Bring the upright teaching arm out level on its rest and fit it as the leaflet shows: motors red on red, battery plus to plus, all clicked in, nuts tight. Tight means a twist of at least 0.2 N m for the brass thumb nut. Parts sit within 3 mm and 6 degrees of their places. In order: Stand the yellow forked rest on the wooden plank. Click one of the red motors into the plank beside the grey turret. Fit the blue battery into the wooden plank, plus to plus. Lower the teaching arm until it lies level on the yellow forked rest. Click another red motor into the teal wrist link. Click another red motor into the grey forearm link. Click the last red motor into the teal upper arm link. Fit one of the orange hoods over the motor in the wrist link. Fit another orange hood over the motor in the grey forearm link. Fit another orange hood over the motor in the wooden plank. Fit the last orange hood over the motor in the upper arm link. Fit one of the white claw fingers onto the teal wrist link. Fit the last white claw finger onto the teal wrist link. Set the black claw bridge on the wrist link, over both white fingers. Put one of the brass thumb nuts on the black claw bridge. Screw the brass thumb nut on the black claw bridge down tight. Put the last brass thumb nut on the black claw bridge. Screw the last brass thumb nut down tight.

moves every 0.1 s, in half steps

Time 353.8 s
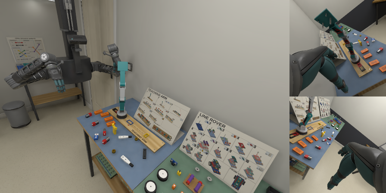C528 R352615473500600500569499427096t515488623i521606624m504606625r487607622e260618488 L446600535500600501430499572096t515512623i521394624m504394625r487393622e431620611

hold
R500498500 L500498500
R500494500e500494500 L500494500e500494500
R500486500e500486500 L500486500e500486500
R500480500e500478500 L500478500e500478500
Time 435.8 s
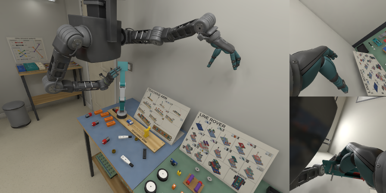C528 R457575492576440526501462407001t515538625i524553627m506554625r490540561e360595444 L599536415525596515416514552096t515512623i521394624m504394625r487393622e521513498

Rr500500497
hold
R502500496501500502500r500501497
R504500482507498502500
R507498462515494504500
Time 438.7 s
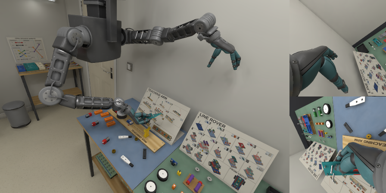C528 R519633422599488510515594469001t513538624i523552626m505555625r489543556e386592402 L599536415525596515416514552096t515512623i521394624m504394625r487393622e521513498

R527594489526496528500
R519594488526498528500t506523490
R510590490525500526500
R505582494523500523500
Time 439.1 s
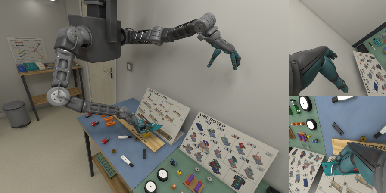C528 R523652420599503511498599487001t513538624i523552626m505555625r489543556e398590397 L599536415525596515416514552096t515512623i521394624m504394625r487393622e521513498

R502566496516500518500e540494493
R500550500511498514500e529496495
R500546503508500511500e524500502
R501532504508500507500
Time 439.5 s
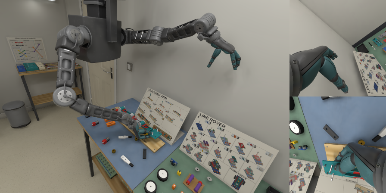C528 R524664419598513512488599497000t515538624i523553626m505554625r489543556e405589396 L599536415525596515416514552096t515512623i521394624m504394625r487393622e521513498

R501518504
Rm500492496
Ri498489496
hold
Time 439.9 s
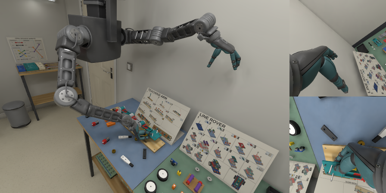C528 R523666419598513513487599499001t515536625i524551626m505552624r489543556e406588396 L599536415525596515416514552096t515512623i521394624m504394625r487393622e521513498

Rt503520493i498492497m500495497
Rt501507498i499497499m500498499
R500502503t500499500i499501500m500501500
R501500504t500497500i499504500m500504500
R500498503t500496499i500507500m500506500
R484494499t500486499i500520500m500517501r500498504
